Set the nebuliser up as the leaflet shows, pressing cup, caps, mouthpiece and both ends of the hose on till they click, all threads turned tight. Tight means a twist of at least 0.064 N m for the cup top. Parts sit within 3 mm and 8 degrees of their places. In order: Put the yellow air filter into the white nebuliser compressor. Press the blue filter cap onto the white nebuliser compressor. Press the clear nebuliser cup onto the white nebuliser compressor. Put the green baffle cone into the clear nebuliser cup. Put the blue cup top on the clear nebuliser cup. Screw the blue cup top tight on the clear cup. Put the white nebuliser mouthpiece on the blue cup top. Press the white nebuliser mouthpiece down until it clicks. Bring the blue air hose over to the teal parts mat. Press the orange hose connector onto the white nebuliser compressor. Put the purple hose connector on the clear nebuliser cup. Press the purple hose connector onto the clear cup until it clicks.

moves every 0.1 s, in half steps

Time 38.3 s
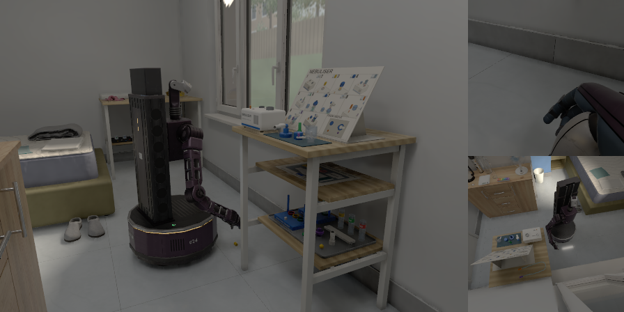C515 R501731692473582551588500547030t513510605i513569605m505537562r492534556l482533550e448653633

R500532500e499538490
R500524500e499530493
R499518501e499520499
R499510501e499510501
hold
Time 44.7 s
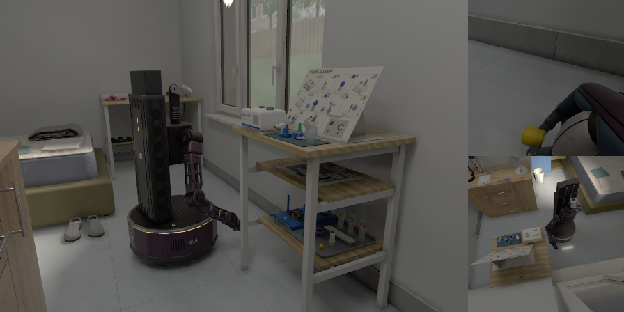C515 R501733694473582551589500546008t513524605i513552606m505537556r492535550l482534545e448659632

R500472500e501470501
R500464500e501464501
R500456500e500458500
R500450500e500454497
R500446500e502452493
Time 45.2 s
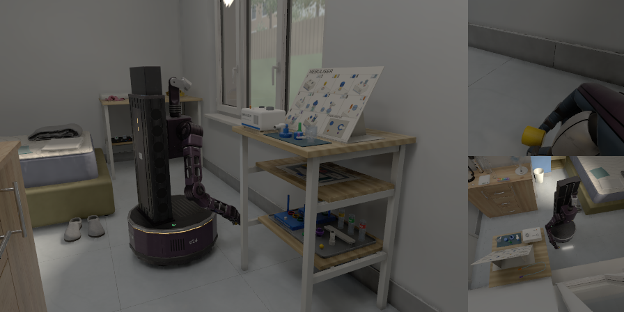C515 R501723693473582551589500546008t513524605i513552606m505537556r492535550l482534545e448649632

R499446501e502452493
R499448501e500452497
R501452501e500454500
R501454501e500456500
R501458501i501495499m500500501r500499501e501458501
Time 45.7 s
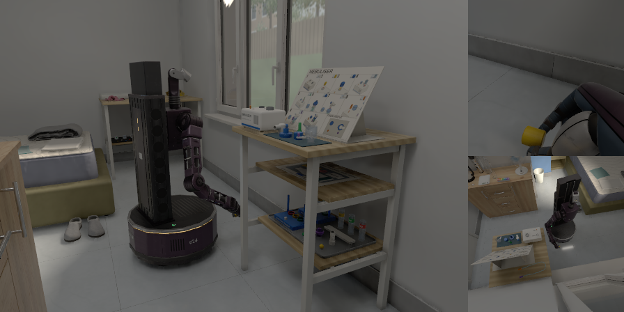C515 R501710694473582551589500546008t513524605i513552606m505537556r492535550l482534545e448637631

R500458500e501458501
R500454500e500456500
R499456501e499456501
R499454501e500456500
R500456500e501456501
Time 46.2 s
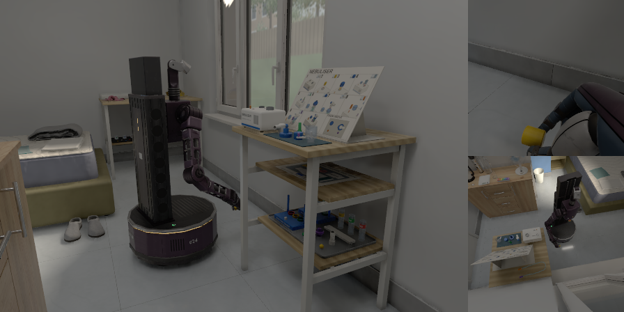C515 R501699694473582551589500546008t513524604i513552606m505537557r492534550l482534545e448626631

R500458500e501456501
R500456500e501456501
R500454503e500456500
R500456500e500456500
R500458500e501456501
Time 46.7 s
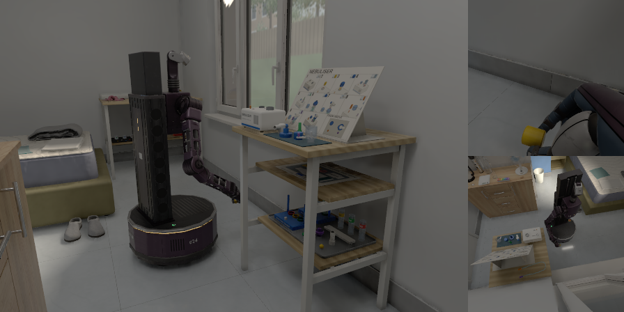C515 R501688693473582551589500546008t513524604i513552606m505537557r492534550l482534545e448615631

R500454500e500454500
R500454503e500454500
R499454501e500456500
R500456500e500456503
R500454500e500456500
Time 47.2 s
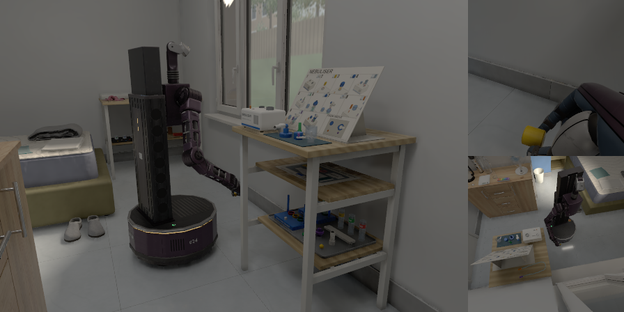C515 R501677693473582551589500546008t513524604i513552606m505537557r492534550l482534545e448603631

R501454501e501456501
R499454501e501456499
R499456501e501456501
R499456501e500456500
R501458501e500458503
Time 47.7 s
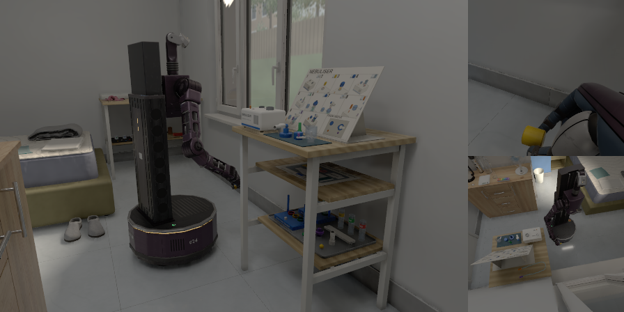C515 R500665694473582551589500546008t513524604i513552606m505537557r492534550l482534545e448592631

R501456501e501458501
R500456500e500456500
R500456500e500456500
R500458500t501505499e501458501
R499456501e501456501
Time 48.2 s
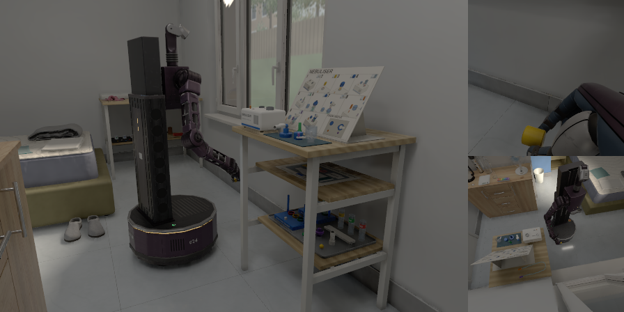C515 R501655693473582551589500546008t513524605i513552606m505537557r492534550l482534545e448581631

R499454501e500454500
R499452501e500454500
R501454501e501456501
R501454501e500456500
R500456503e501456501
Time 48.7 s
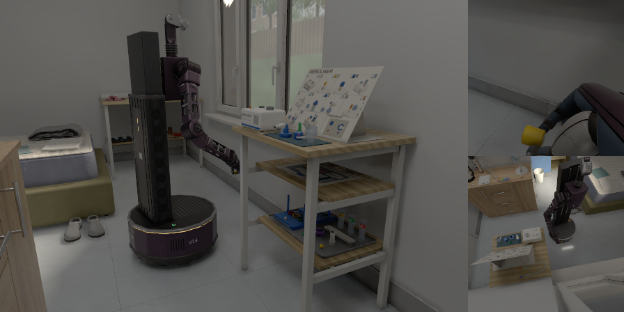C515 R501643694473582551589500546008t514524605i513552606m505537557r492534550l482534545e448570631

R499460501e501456504
R500468500e503460511
R500474500e500470508
R499482501e500480503
R499488501e500488500
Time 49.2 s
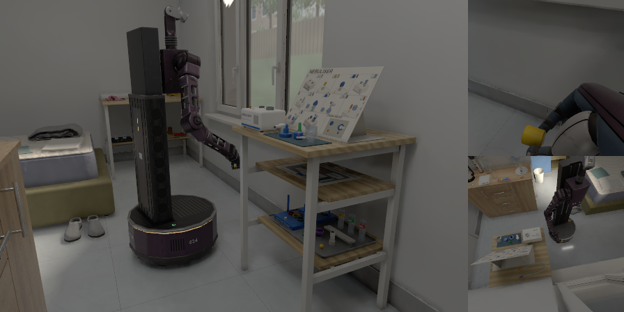C515 R501636694473582551589500546008t514524605i513552606m505537557r492534550l482534545e448561632

Re501494499
hold
hold
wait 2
R500498503
R503496509500498500500
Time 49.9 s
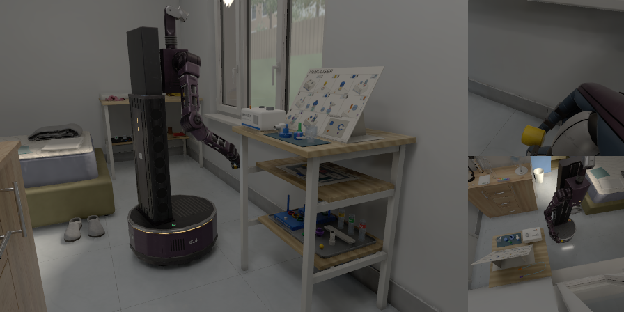C515 R501636694473582551589500546008t514524605i513552606m505537557r492534550l482534545e448560632

R505492517
R506488524497496500500
R508484531496496498500
R512480539496494498500e523500501
R512478544497494497500e530498502
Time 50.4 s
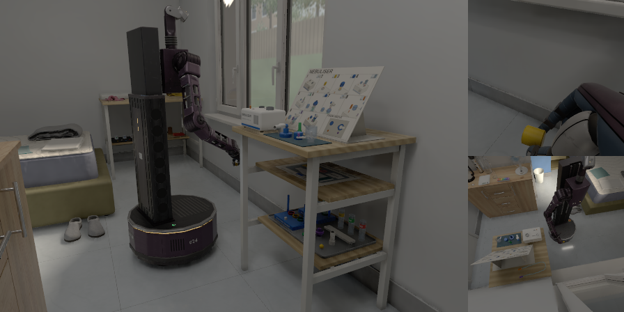C515 R503632701472583548587501550008t514524605i513552606m505537557r492534550l482534545e451560633

R513474551497492497500e532498505
R513466560494490497500e535498511
R517458570493488496500e545500515
R518448583492484494500e559496521
R516438595490482493500e578490528
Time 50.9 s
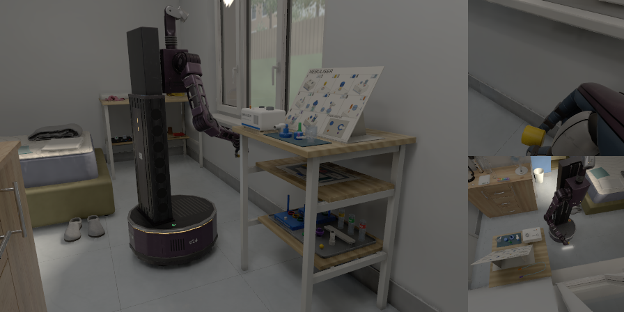C515 R506622718471587540581500559008t514524605i513552606m505537557r492534550l482534545e462560636

R514430602490480493500t501506498i501494498e594480532
R510426601489478491500e605470538
R507426592490478490500t501507498i501493498e602462544
R502422589489476488500t501508498i501491497m500500499r500501499e599456552
R496416592489474488500t500507499i500493498l500500499e593454563
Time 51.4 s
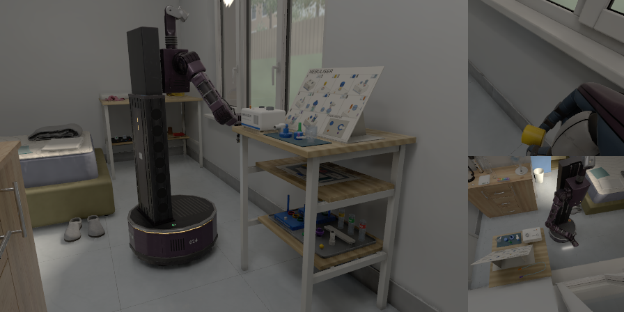C515 R508604742473593526568499574007t514525604i513552606m505537556r492535550l482534545e486553647

R490406595489470486500i501492498e586450579
R480384610486460480500t500508498m500500499r500500499
R463348629481444468500t500507498i501493498e559448637
R437320640481428457500t500505499i501494499e542438664
R415312625486416447500m500500501e532420662
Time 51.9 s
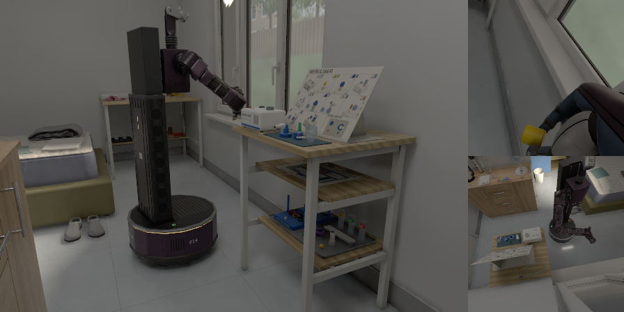C515 R499569771492600504527498596007t514525604i513552606m505537555r492535549l482534544e502540676

R404324596493406440500r500500501l501500501
R405340568503396434500
R408362546516396435500t500507498i500493497e528386564
R414392523524408444500t500508498i501492497e533386529
R426418506528422454500t500510497i501491497m500500499r499500499l500500499e535388502
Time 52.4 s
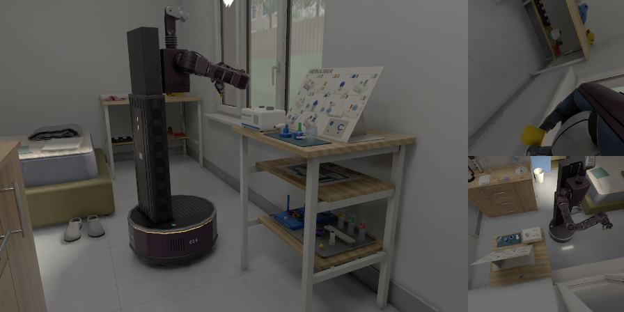C515 R478534785536589527445497584007t514525605i513552606m505537556r492535550l482534545e509513700

R439440494529436464500i502490497m500500498r499501498e531398487
R452454485530446471500t501511497i502489497l500500498e528408474
R462468478530456477500m500500498r500501498e522420468
R471476472529462481500m500501498l500501499e518438464
R480482470524468485500t500509498i501490497e515450461
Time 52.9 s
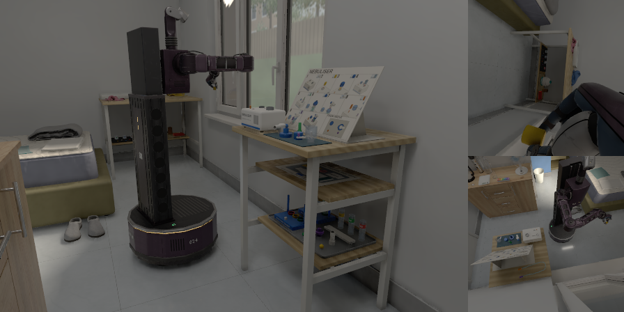C515 R468523781537568563415497553007t514525604i513552606m505538553r491536548l482535543e516491694

R489486471520476489500e514460459
R495492474516484493500t500506498i501493498e512478464
R499494482513490496500t500505499i501495499m500499502r500499501l500499501e506484475
R500494489509494497500m500499503r500499502e506492480
Rl501499502e503494489
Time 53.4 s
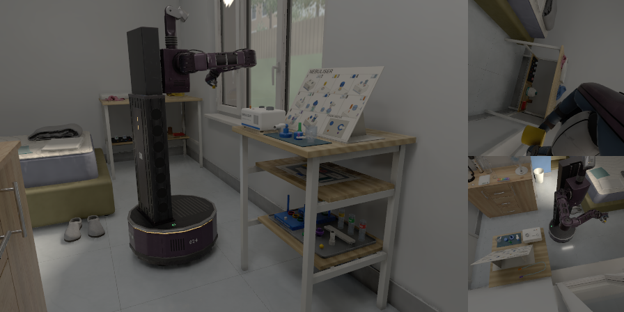C515 R467521776532559574410496543007t514525605i513552606m506537555r492535549l482534544e518485687

Rm500500502r500500502
R496500501
hold
R497500500
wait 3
R497500503
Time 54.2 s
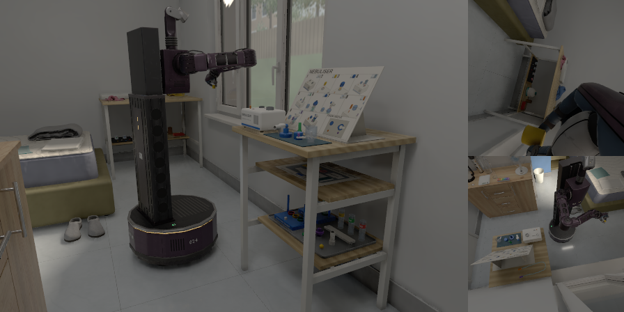C515 R467521776532559574410496543007t514525605i513552606m506537556r492535550l482534545e518484686

hold
R496500501
hold
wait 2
B500498496
B501493487
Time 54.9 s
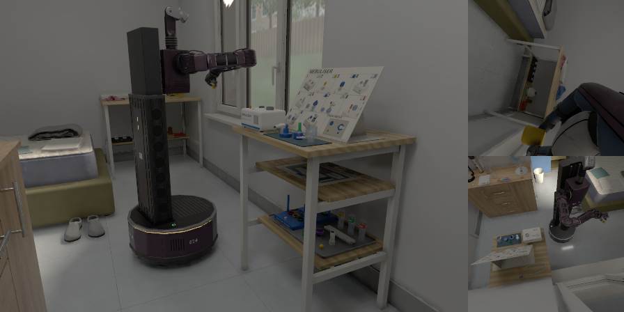C515 R467521776533559574410496543007t514525605i513552606m506537556r492535550l482534545e518485686

B501488476
B501483466
B500478457
B501473448
B501470441
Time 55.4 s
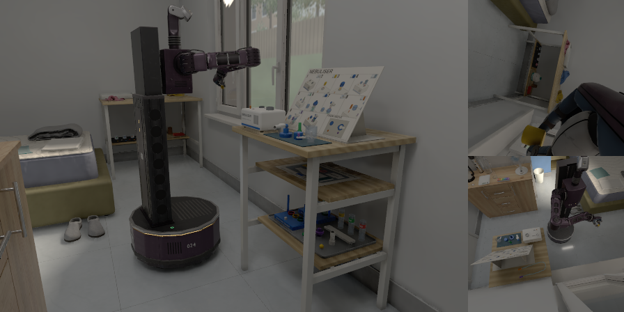C515 R484522759542559569416496555007t514525605i513552606m506537556r492535550l482534545e522485663

B500466434
B500463427
B500461423
B500459420
B500458419
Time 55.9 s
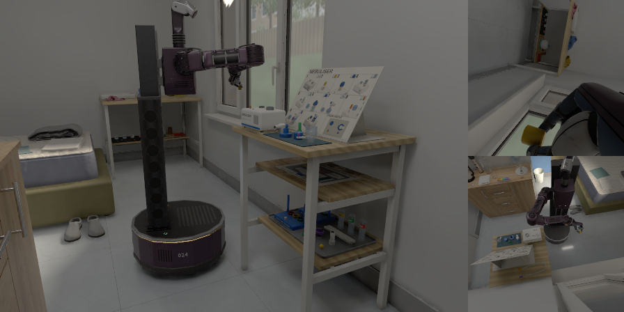C515 R510521719559559555434496575007t514525605i513552606m506537556r492535550l482534545e522485616

B500458417
B500459419
B500460421
B500461424
B500464430
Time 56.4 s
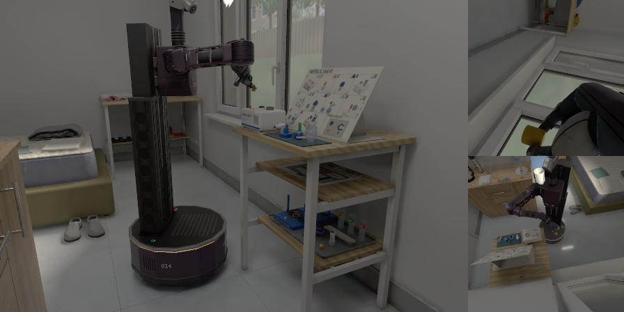C515 R526521668573559536459496591007t514525605i513552606m506537556r492535550l482534545e506485566

B500467436
B500471442
B500475449
B501479459
B501484468
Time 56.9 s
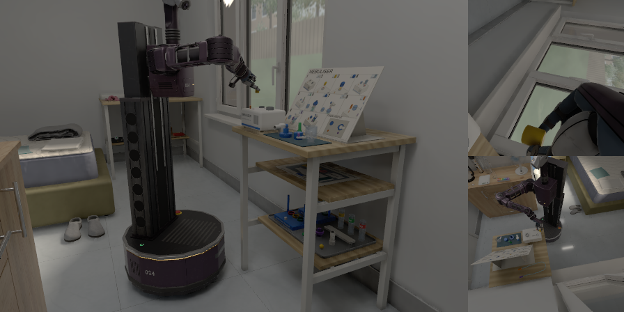C515 R527521631579559520478496598007t514525605i513552606m506537556r492535550l482534545e487485536

B501489478
B500494488
hold
hold
hold
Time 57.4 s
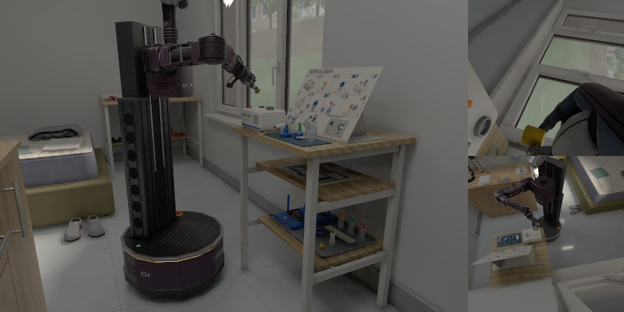C515 R526521624579559516483496598007t514525605i513552606m506537556r492535550l482534545e482485530

hold
hold
R510514507499500499500
R521528513
R527540513499500499500
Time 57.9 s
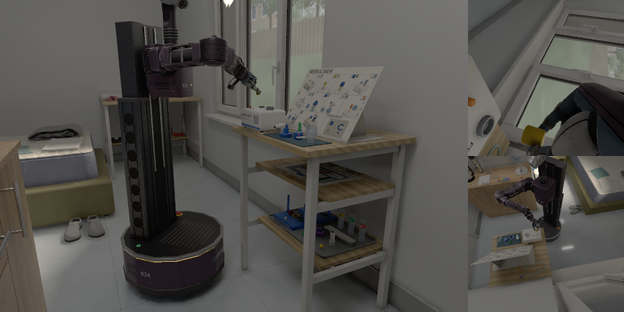C515 R528524625580558516483496598007t514525605i513552606m506537556r492535550l482534545e483487532

R524544511500500497500
R517542509
R508536506499500499500
R501522504
hold
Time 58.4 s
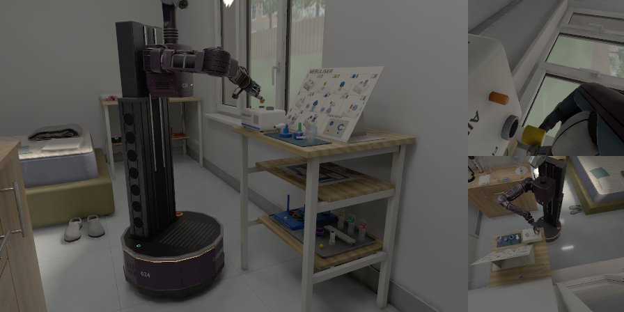C515 R532533626580557516483497598007t514525605i513552606m506537556r492535550l482534545e485495534

hold
hold
hold
R500504503
R500508503
R497512503
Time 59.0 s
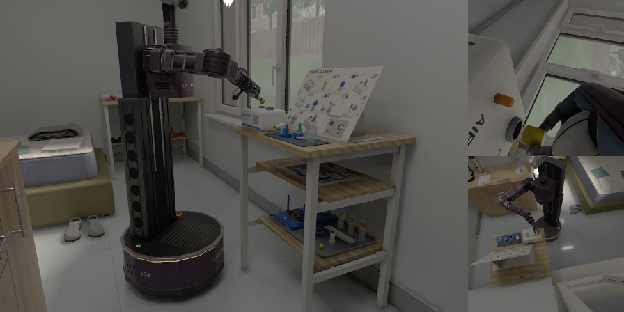C515 R532534627580557516483497598007t514525605i513552606m506537556r492535550l482534545e485496534

R497512503
R499514501
R501512501
R500512503
R497512503
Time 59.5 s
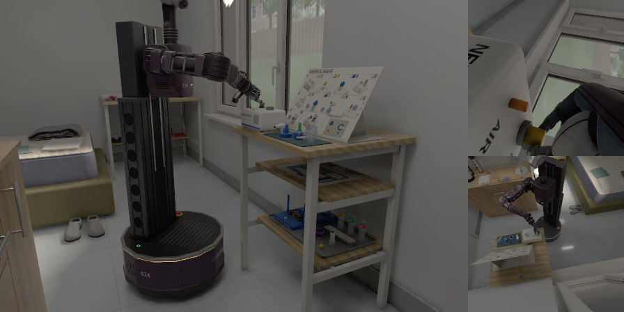C515 R532538627580557516483497598007t514525605i513552606m506537556r492535550l482534545e485499534

hold
hold
hold
Rt500503499i500497499
R501498501t500501500i500500501
R501496501t500498500i500502500
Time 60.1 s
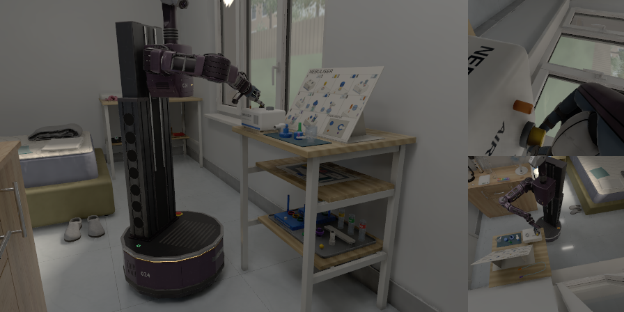C515 R532538627580557516483497598008t513524605i513554607m506537556r492535550l482534545e485500534

R500492503t500496500i500504499
R497478503t500489500i500511498m500500501r500500501l500500501
R497464503t500487500i500514499m500500502r500499503l500499502
R499458501t500492500i500510500r500498503l500498502
R500460503i500503500m500500504r500498503l500499502
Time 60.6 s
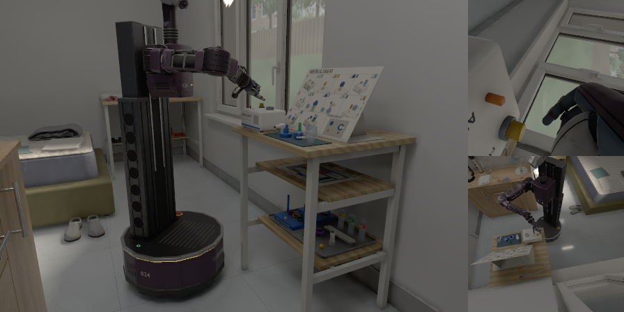C515 R532532627580557516482497598027t513513605i513566605m506537558r492534553l482533547e485495534

R500474503m500499504r500500502l500499502
Rr500500502
hold
Rm500500501r500500501l501501501
Rt499500500
Ri500501500
Rt499495501i501507501m499501510
Rt500487501i504515501m498510528
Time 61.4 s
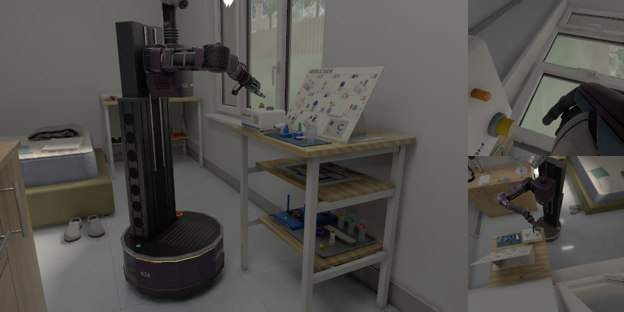C515 R532529627580557516483497598028t512511605i513568606m505536564r492534556l483533550e485492534

Rt500481499i505520499m499533540
Rt500482498i505516498m500550532
Ri504509498m501541516
Rm502526502
hold
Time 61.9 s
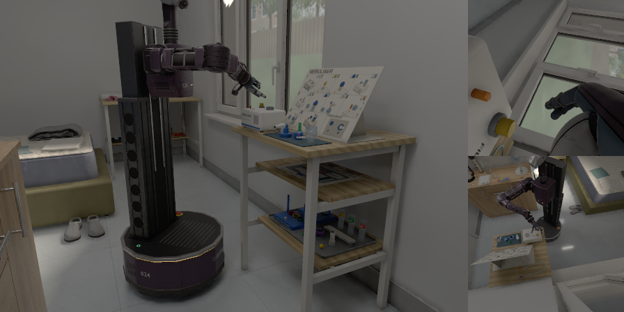C515 R532529627580557516483497598081t512490603i520589604m505585606r492534556l483533550e485492534

hold
R503486489500504503500t500516501i500488501m500489500
R509478472500510508500
R520488443498520518500i500487501m500488500
R531508416496528528500i500496500m500496500
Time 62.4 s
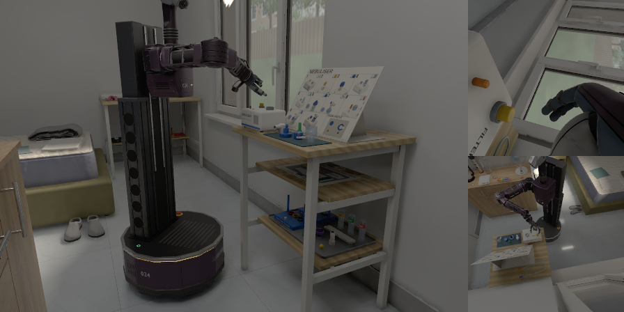C515 R534527621578562510490497599060t512504604i520577606m505578605r492534556l483533550e483486531

R537518399498534535500i500496500m500495500
R541520389500536538500t500504501i500501500m500499500e469436479
R541522389503538538500t501508500i500498500m500497500r500500498l500500499
R541522387505538537500t501500500r499500500l500500501
R543522385506538538500t500497500r500500501l500500501
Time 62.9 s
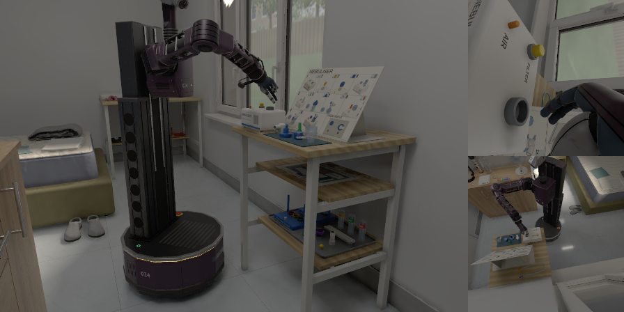C515 R543533592554584491521497598051t513510605i520574606m505574606r492534555l482533549e476473526

R543520385509538538500r500500501l500500501
R541522387513538537500
R541524384516538537500
R541524384519538534500
R540526385519538532500
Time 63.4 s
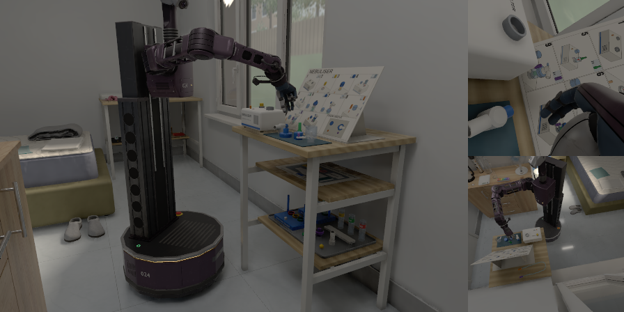C515 R553539562520597489552499585055t513506605i520573606m505573606r492534556l482533550e474482522

R538526392519536529500
R535526401518534525500
R524534433512524516500
R512538466507512507500
R503526489
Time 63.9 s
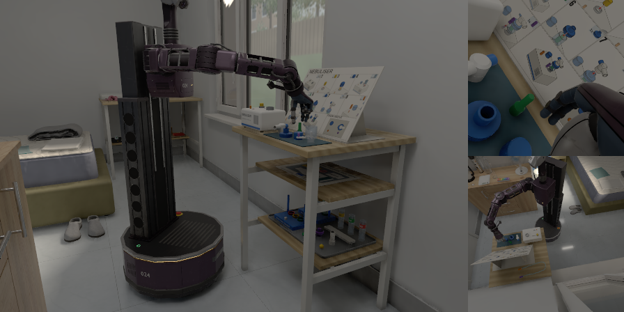C515 R560548542501600501571499571055t513506605i520573606m505573606r492534556l482533550e480493527

R500510497
hold
hold
hold
R500518503499502501500t500504500i500496500m500495500
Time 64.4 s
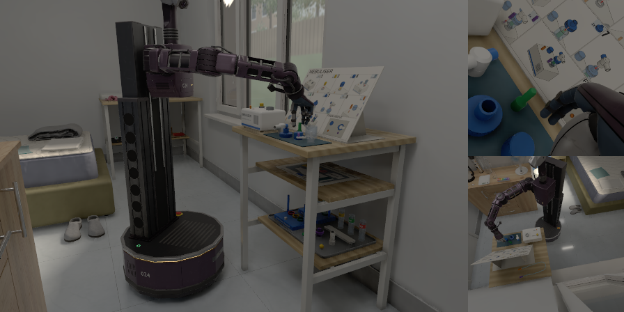C515 R560549542501600501571499570054t513506605i520573606m505573606r492534556l482533550e480495528

R498540504e508516509
R498550504i500496500m500495500
R498546504497500500500t500503500i500496500m500495500
R497528503t500504500i500496500m500495500
Ri500495500m500494500
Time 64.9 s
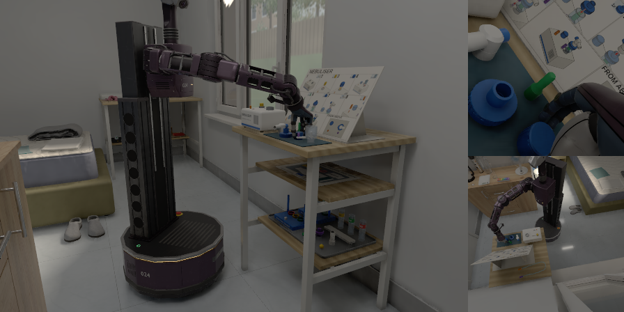C515 R560559542500600499571501570041t513512605i520566606m505565606r492534556l482533550e481499530

Rt500504500i500495500m500494500
Rt500504500i500494500m500494500
Rt500504500i500494500m500494500
Rt500505500i500494500m500494500
Rt500502500i500494500m500497500
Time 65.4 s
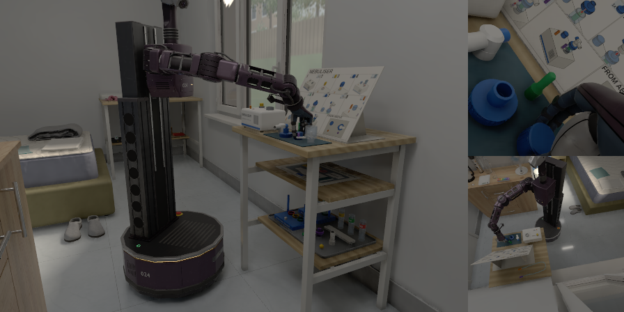C515 R560559542500600499571501570030t513515605i520558606m505557606r492534556l482533550e481499529

Ri500497499
Rt500510498i499496499m500495498r500500499l500500499
R500500503t501519496i499493498m500492497r500500497l500500498
Rt502524493i499490497m499490495
Ri499489497l501500498
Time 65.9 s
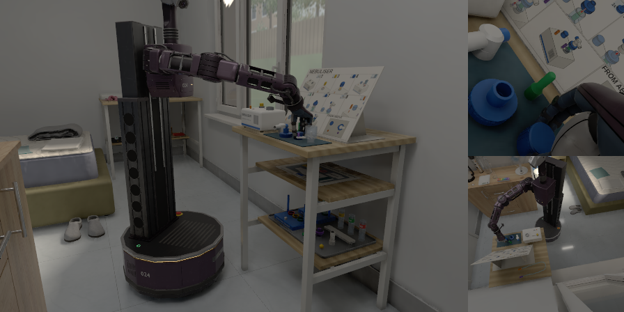C515 R560559542500600499572501570027t513517604i520557606m505556605r492534553l482533548e481499530

R499484501t502523494i498488497m499488496r500500498l501500498
R498456504r500500498
R495428513i498487496r500500498l500500498
R491408531
R481412562500502500500r500500498l500500498e481428480
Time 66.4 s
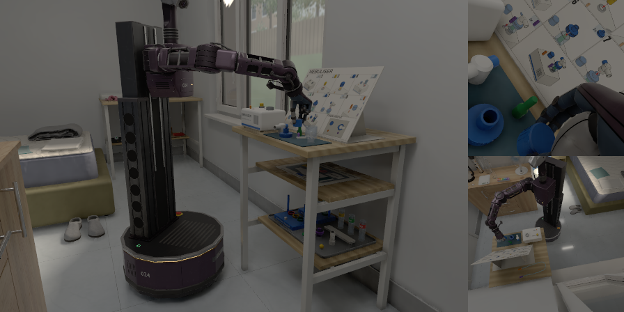C515 R559547544500600499571501570027t513517605i519557606m504555606r492533551l482533546e479492527

R471428594e481424485
R463452618500504500500
R461466628i499488497r500501498l500501498
R460472632501504501500
R458474633501504501500e514428541
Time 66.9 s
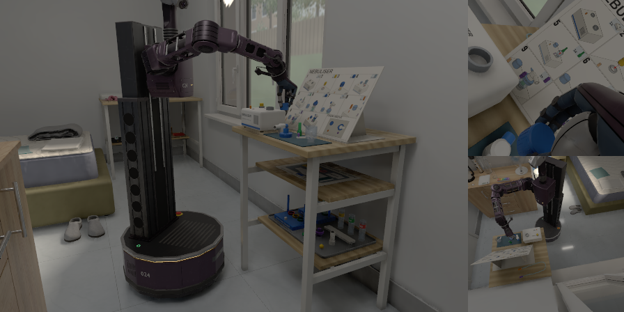C515 R550534575500600499574501567026t513517605i520557606m504555606r492534548l482534543e477474527

R460476632501504501500e518420557
R460476632500504500500r500501499l500501500
R460474632500504500500
R458476630501504501500e521452574
R458476630501504501500e525484562
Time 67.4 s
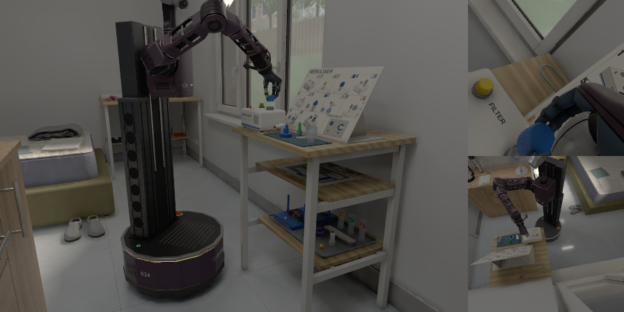C515 R540529605500600498576501565026t513517605i520557606m504555606r492535547l482535543e482456545

R461476628503504500500e525492564
R467490608501504499500e524494563
R477514574e524514543
R486524541e521526519
R495516515
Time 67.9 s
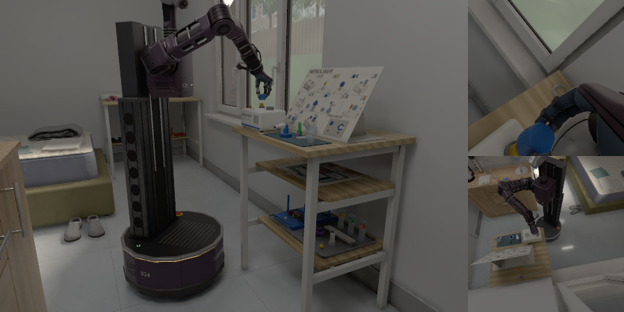C515 R533529627500600499577501564026t513517605i520557606m504555606r492535547l482535543e488457557

hold
hold
hold
R497510497503500500500
R496520496
R497526497
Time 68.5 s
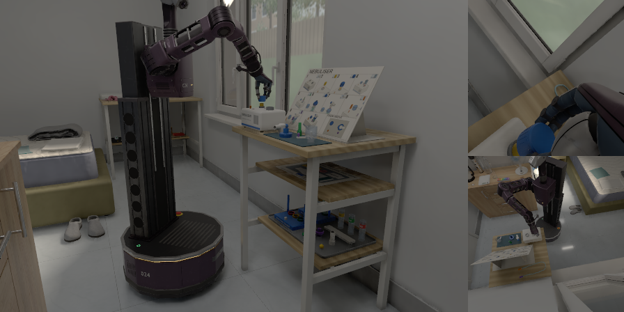C515 R533531627500600500577500564026t513517605i520557606m504555606r492535547l482535543e489459556

R497524500501500499500
R499522501
R499520501
R499518501
R499516501
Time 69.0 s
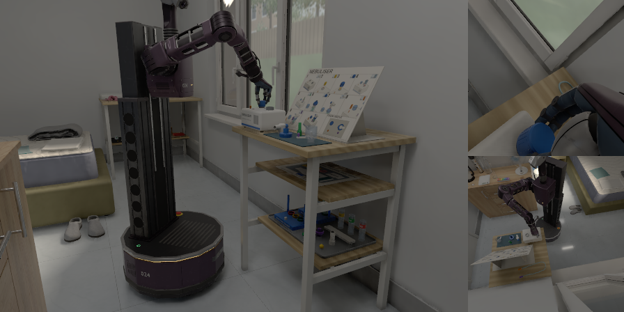C515 R533537627501600501577499564026t513517605i520557606m504555606r492535547l482535543e491463556

hold
hold
hold
R499508501t502528491i498485495m500487494r499501500
R499514501t504540482i497479491m500481490
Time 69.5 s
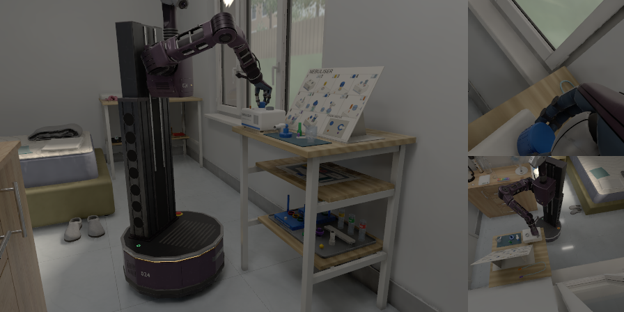C515 R533538627501600501577498564026t512517605i520556606m505555605r492536547l482535543e491464556

R500520500t505543479i497477490m500480489
R500524500
R499528501i495479492m498479490
R501532501i491483493
hold
